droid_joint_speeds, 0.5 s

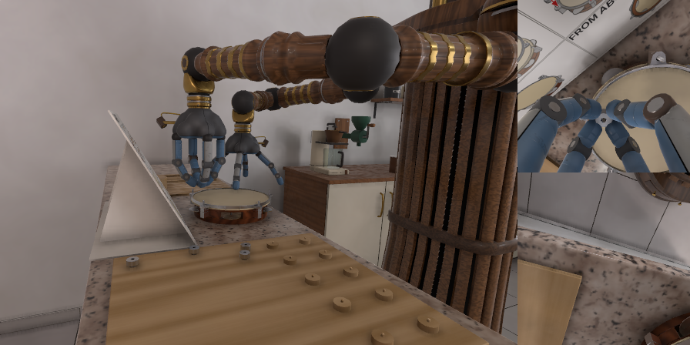R joints 77 87 -100 132 81 -83 -7, 497 -342 909, 1 3 -100, 45 89 4, 195, tips 0 -137 159, 138 0 162, 0 139 161, -138 0 162. L joints 9 84 -84 81 84 -95 168, 696 -110 974, -1 1 -100, 10 -100 -1, 15, tips 0 17 178, 17 0 178, 0 -17 178, -17 0 178. Torso joints 294. Base. Camera 864 656 1121, -39 -91 -16, -92 39 3

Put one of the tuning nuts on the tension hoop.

[0.00, 0.00, 0.00, 0.00, 0.00, 0.00, 0.01, 0.00, 0.000, 0.000, 0.000, 0.000, 0.000, 0.000, 0.000, 0.000, 0.000, 0.000, 0.000, 0.000, -0.34, 0.02, 0.01, -0.33, 0.00, 0.03, 0.02, 1.00, 0.000, 0.000, 0.000, 0.000, 0.000, 0.000, 0.000, 0.000, 0.000, 0.000, 0.000, 0.000, 0.000, 0.000, 0.000, 0.000]
